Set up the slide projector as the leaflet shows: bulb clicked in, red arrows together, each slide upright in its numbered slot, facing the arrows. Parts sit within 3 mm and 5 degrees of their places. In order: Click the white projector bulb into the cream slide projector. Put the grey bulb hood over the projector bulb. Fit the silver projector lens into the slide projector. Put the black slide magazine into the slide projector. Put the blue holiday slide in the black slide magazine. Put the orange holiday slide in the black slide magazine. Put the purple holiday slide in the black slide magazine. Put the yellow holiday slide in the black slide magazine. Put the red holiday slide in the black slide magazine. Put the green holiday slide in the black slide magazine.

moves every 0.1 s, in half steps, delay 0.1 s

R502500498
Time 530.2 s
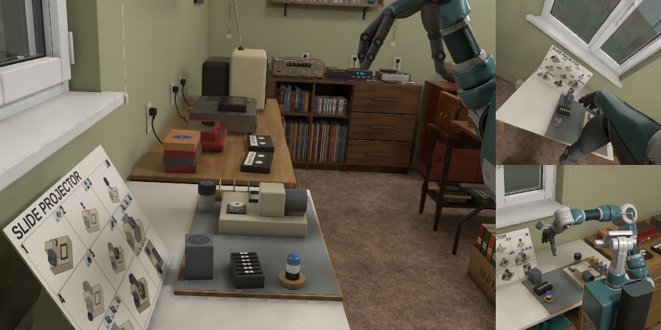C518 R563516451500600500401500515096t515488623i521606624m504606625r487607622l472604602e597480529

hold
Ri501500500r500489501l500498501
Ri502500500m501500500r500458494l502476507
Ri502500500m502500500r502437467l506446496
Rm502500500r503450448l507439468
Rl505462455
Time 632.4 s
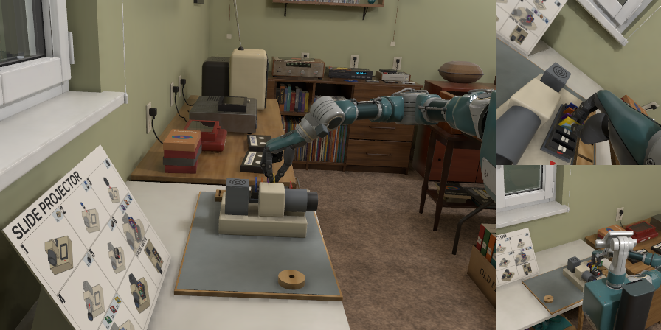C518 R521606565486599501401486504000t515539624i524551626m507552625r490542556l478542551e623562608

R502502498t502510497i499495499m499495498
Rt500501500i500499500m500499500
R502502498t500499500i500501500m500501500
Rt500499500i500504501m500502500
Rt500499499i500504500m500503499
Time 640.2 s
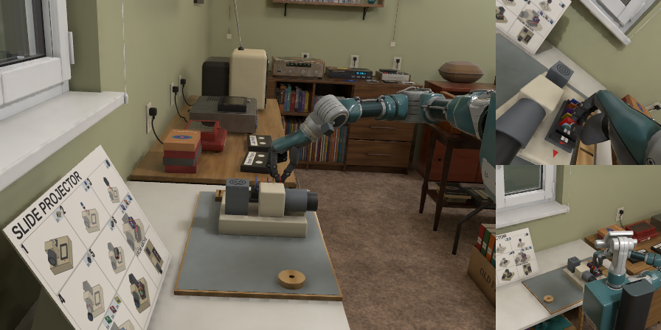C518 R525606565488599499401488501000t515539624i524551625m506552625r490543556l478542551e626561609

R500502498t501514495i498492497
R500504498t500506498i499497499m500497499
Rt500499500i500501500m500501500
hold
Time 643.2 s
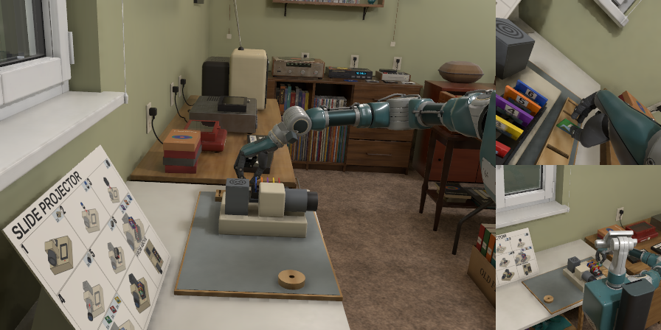C518 R504619591485599500401485499010t515534624i524559625m506559625r490541566l478539560e616566605

Rt500503500i500495500m500496500
R502498498t500503500i500495500m500496500
Rt500503500i500495500m500496500
Rt500501500i499497500m500498500
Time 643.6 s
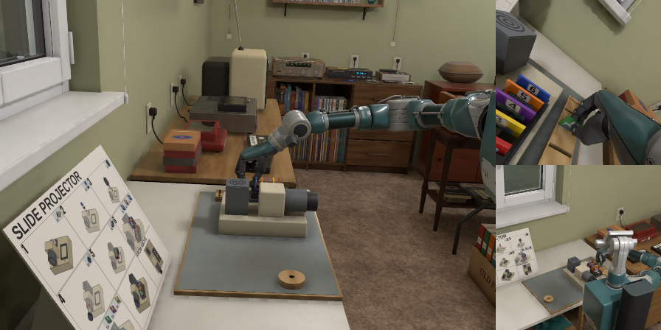C518 R504621592485599501401485499002t515537624i524554625m506555625r490541566l478539560e616567605

Rt501506498i499498499m500498499r500500499l501501499
Rt501513495i498495497m499496497r500500497l501500497
Rt502518493i498493496m499494496l501500497
Rt502516494m499493496r500500497l501500497
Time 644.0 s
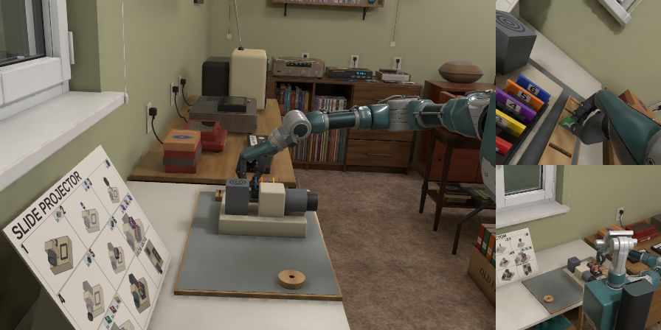C518 R504621592485599501401485499000t515539624i524553625m506553625r490541565l479539559e616567605

R502490496i498491497r500500497l501501497
R502478496r500500497
R506456494r500500497l500500498
R511432487502500500500r500500497l500500498
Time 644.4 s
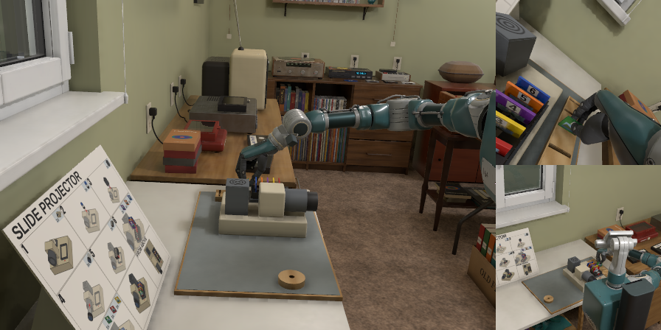C518 R504619591485599500401485499000t515540624i524552625m506553624r490540561l479540555e616567605

R524414474504500500500
R537406457508500499500r500501497l500501498
R550412444510500499500e523464512
R560424434512500499500
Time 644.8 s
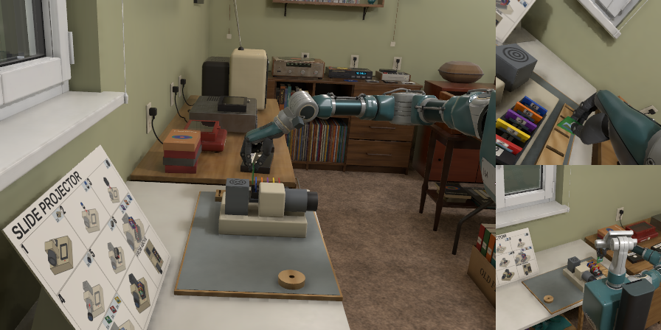C518 R508604587485599503401485499000t515540624i524552625m506553624r490540558l479540553e619562607

R569446425514500497500
R576472417514500497500r500501499l500501499
R573498421514502497500
R560522434512502497500
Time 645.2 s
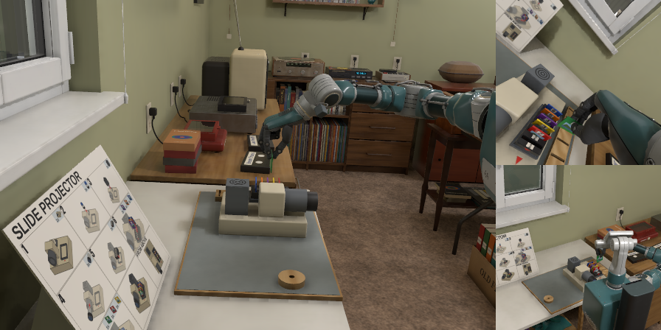C518 R521592573486598512401486498000t515540624i524552625m506553624r490541557l478541552e624557609

R539536455508500497500t501515494r499501499
R519536479
R506526494
R502516498
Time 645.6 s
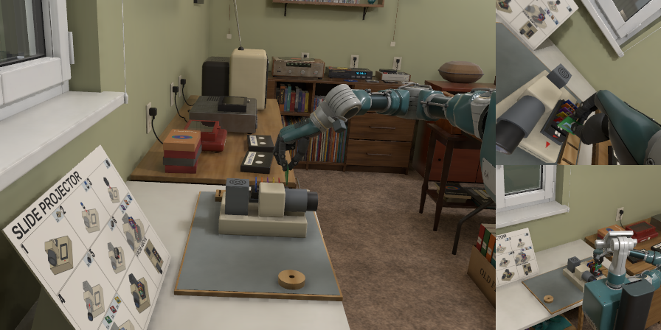C518 R530598564487597518401487498000t515540624i524552625m506553624r490542556l478542551e624559609

R502508498
hold
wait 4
R502500498500502500500
R502506498500504502500
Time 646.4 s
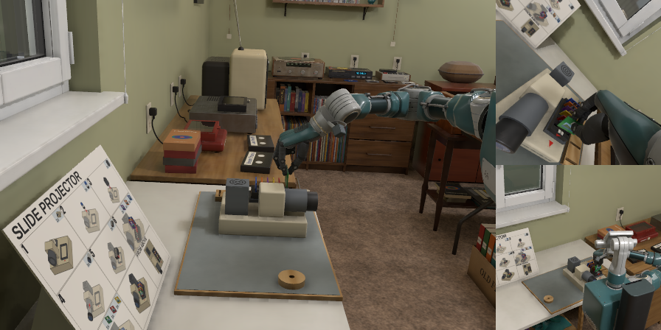C518 R530600564487598518401487497000t515540624i524552625m506553624r489543556l478542551e624559609

R500510498500506502500
R498510500
R498510502
R500510498
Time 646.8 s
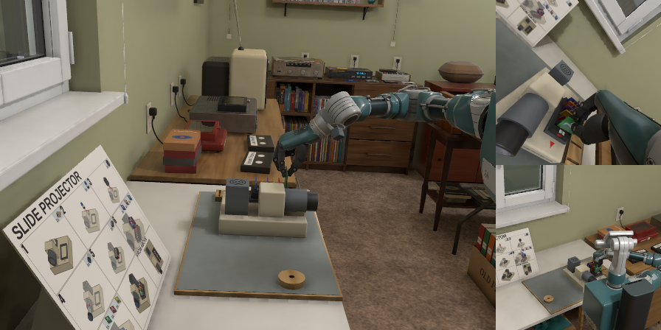C518 R529602564487597518401486500000t515540624i524552625m506553624r489543556l478542551e624560608

R502508494
R501504492496500500500
R502502494490500501500
R502502500486500499500
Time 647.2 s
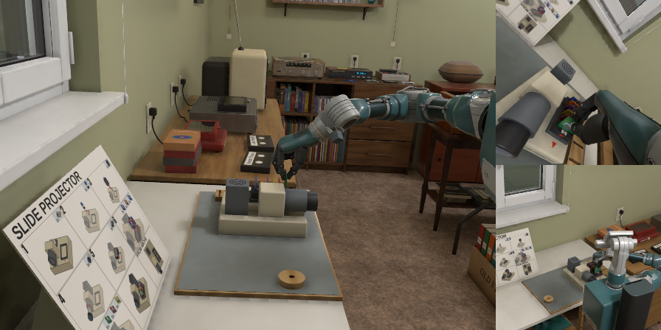C518 R529604563487598517401487501000t515540624i524552625m506553624r489543556l478542551e623561608

R502506506482500499500
R501506508480500499500
R501506510482500501500
R500504506488500501500
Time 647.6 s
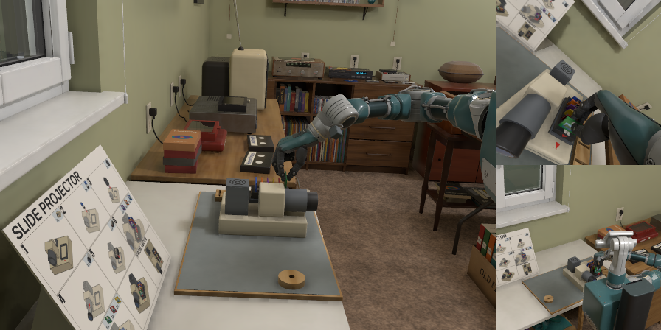C518 R529605564487599506401487502000t514540624i524552625m506553624r489543556l478542551e627560609

R502506504
hold
hold
hold
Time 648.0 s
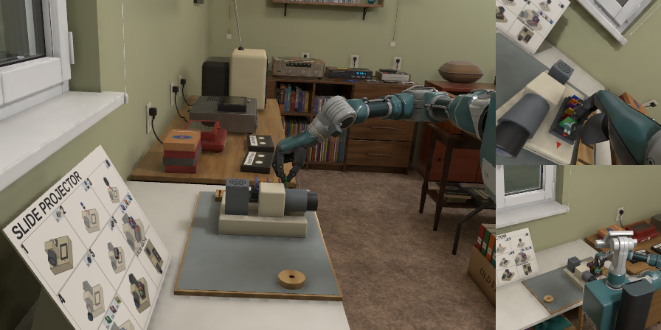C518 R529606565487599500401487503000t515540624i524552625m506553624r489543556l478542551e629560610

R502502498t501512496i498493497m500495498
R502504498t500504499i499498499m500498499
Rt500499500i500501500m500501500
Rt500499500i500502500
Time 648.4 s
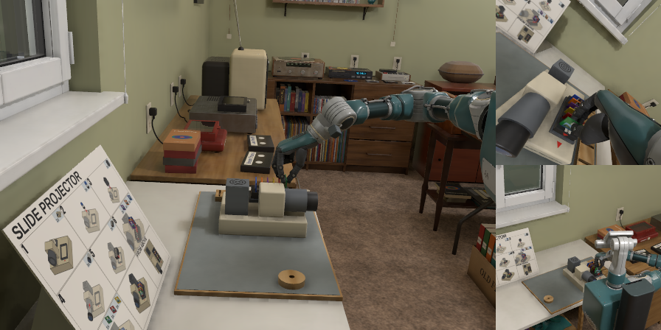C518 R529607565487599500401487503000t514539624i523553625m506553625r489543556l478542551e629560610

R502498498t500499500i500502500m500502500
R504494498t500498500i500502500m500502500
R506486498t500494500i500507500m500506500r500499501l500499501
R508476497t501493500i500508500m500507500r501497503
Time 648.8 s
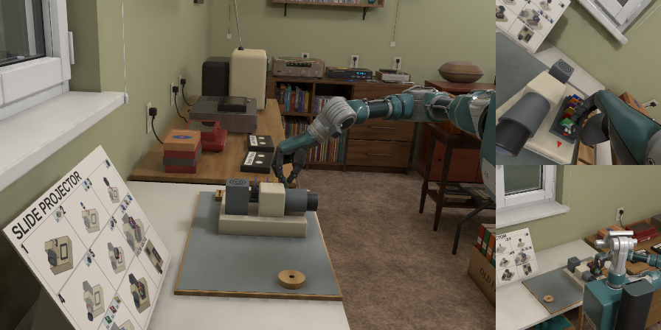C518 R529606565487599500401487503004t514536624i524555625m506556625r489543556l478542551e630560610

R506464498t501495500i500507500r500498506l501498505
R504458500r500499505l501499504
R500468500l501498504
Rm500501500r500500502l500500504
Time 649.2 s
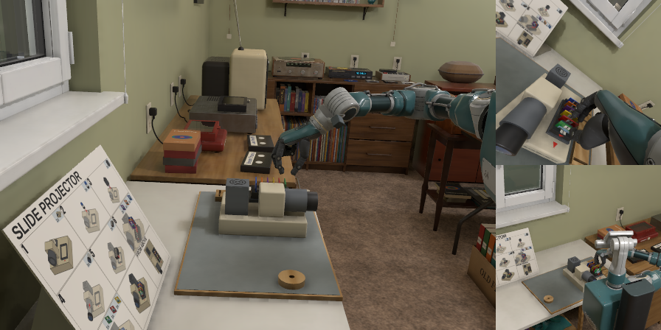C518 R530599565487599500401487503017t515531624i524563625m506562625r490540562l479540555e630559610

Rr500500502l500500504
Rr500500502l500500502
Rr500500502l501500501
R510482497t500494500i500506500m500507500r500500502
R522450497t500488500i500512500m500512500
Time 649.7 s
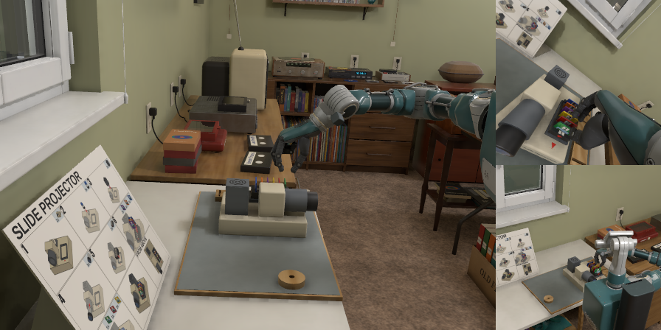C518 R530599565487599500401487503018t515530624i524563625m506563625r490540564l478539559e630558610

R530424496t500483500i500516500m500516500
R532418496t500482500i500517500m500517500
R526434496t500485500i500515500m500515500
R518454499i500509500
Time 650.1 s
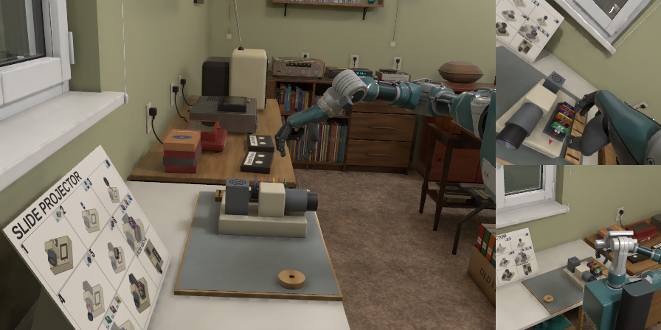C518 R535587565486599500401486503052t515514624i524580625m506580625r490540566l479539559e633555611

R510474497
R506486498
R504492498
hold
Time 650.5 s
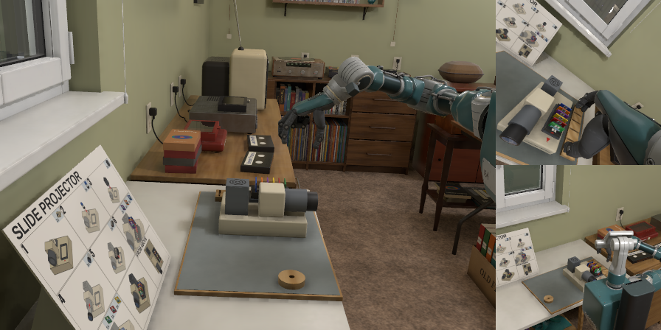C518 R537580565487599500401487503070t515505624i524589626m506590625r490540566l479539559e634554611

hold
hold
hold
hold
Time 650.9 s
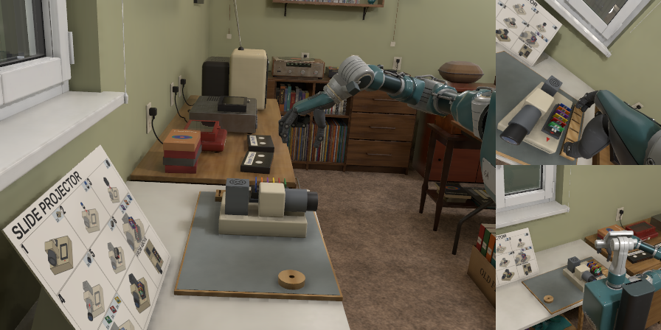C518 R537580565487599500401487503070t515504624i524589626m506590625r490540566l479539559e634553611

hold
hold
hold
hold
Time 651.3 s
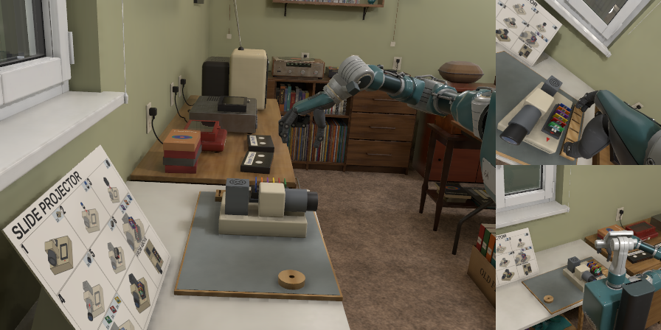C518 R537580565487599500401487503070t515504624i524589626m506590625r490540566l479539559e634553611

done
